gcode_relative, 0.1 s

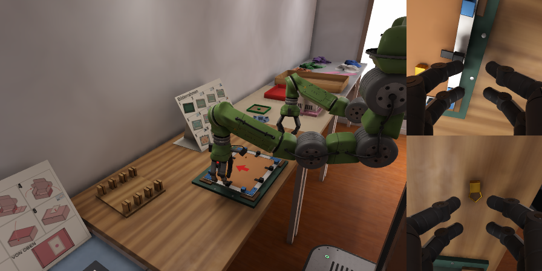R 450 -197 63, -3 12 -99, -98 -21 1, 30, tips 18 -23 147, 18 23 147, -18 23 147, -18 -23 146. L 515 332 79, 0 0 -100, -22 97 0, 25, tips 18 20 147, 18 -20 146, -18 -20 146, -18 20 146. Base. Camera 73 1042 668, 53 -72 -44, -81 -58 -3

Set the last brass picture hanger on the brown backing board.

T1 G91 G1 X-0.9 Y-0.6 Z-8.8 A-0.2 B-0.1 C0.3 S30.1
T2 G91 G1 X0.0 Y0.0 Z0.0 A0.0 B0.0 C0.0 S25.1
